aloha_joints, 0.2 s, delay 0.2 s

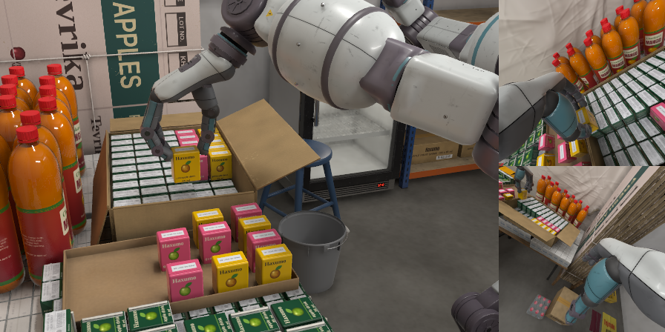R joints -25 79 106 119 96 -98 19, 451 -559 427, 0 0 -100, 100 0 0, 119, tips 21 -14 152, 30 130 154, 6 130 155. L joints 132 21 -83 85 61 -83 65, 886 -50 289, 3 0 -100, -100 -2 -3, 42, tips 21 -23 153, 33 -85 155, 9 -85 155. Torso joints 318. Base. Camera 992 775 622, -24 -88 -41, -96 26 0
[2.296, 0.363, -1.447, 1.482, 1.062, -1.453, 1.133, 0.35, 0.021, -0.023, 0.153, 0.033, -0.085, 0.155, 0.009, -0.085, 0.155, -0.433, 1.374, 1.849, 2.086, 1.675, -1.711, 0.328, 1.00, 0.021, -0.014, 0.152, 0.030, 0.130, 0.154, 0.006, 0.130, 0.155, 0.318, 0.000, 0.000, 0.000]

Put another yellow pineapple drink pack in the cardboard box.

[2.317, 0.258, -1.455, 1.517, 1.064, -1.514, 1.244, 0.23, 0.022, -0.033, 0.152, 0.033, -0.079, 0.154, 0.009, -0.081, 0.154, -0.430, 1.377, 1.854, 2.084, 1.677, -1.716, 0.329, 1.00, 0.021, -0.014, 0.152, 0.030, 0.130, 0.154, 0.006, 0.130, 0.155, 0.316, 0.000, 0.000, 0.000]
